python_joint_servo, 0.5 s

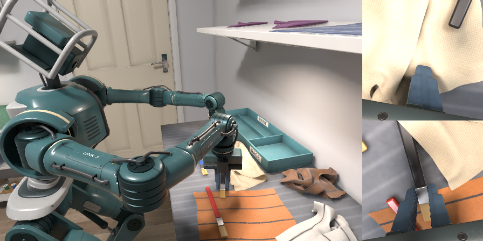R joints 86 39 -87 87 87 -90 -25, 520 -197 20, 1 1 -100, 96 -29 0, 17. L joints 80 8 -76 61 75 -83 -50, 591 -1 16, 15 -17 -97, -97 16 -18, 0. Torso joints 267. Base. Camera 345 -774 498, 9 92 -39, 99 -13 -7
right.servo_j([1.506, 0.681, -1.519, 1.520, 1.522, -1.567, -0.440])
right.gripper.move(0.017)
left.servo_j([1.396, 0.139, -1.326, 1.057, 1.301, -1.448, -0.867])
left.gripper.move(0.000)
torso.move(0.267)
base.move(0.000, 0.000, 0.000)

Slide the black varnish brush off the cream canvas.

right.servo_j([1.501, 0.743, -1.510, 1.533, 1.522, -1.569, -0.540])
right.gripper.move(0.011)
left.servo_j([1.391, 0.138, -1.328, 1.053, 1.300, -1.444, -0.870])
left.gripper.move(0.001)
